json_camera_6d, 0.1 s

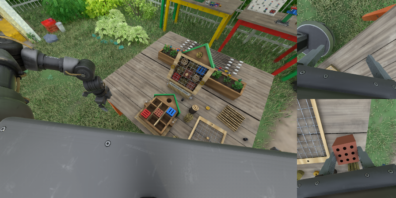R 550 364 558, 0 48 88, 88 42 -23, 54. L -281 22 691, 0 48 88, 6 -88 48, 110. Base. Camera 777, 0 -48 -88
{"right": {"position": [0.550, 0.364, 0.558], "rotation": [0.480, -0.771, 0.420, 0.877, 0.420, -0.232], "gripper": 0.054}, "left": {"position": [-0.281, 0.022, 0.691], "rotation": [-0.998, -0.047, 0.031, 0.056, -0.876, 0.479], "gripper": 0.110}, "base": [0.000, 0.000, 0.000]}

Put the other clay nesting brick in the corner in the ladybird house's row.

{"right": {"position": [0.529, 0.340, 0.576], "rotation": [0.502, -0.759, 0.414, 0.865, 0.440, -0.243], "gripper": 0.044}, "left": {"position": [-0.281, 0.021, 0.691], "rotation": [-0.998, -0.047, 0.031, 0.056, -0.876, 0.479], "gripper": 0.110}, "base": [0.000, 0.000, 0.000]}
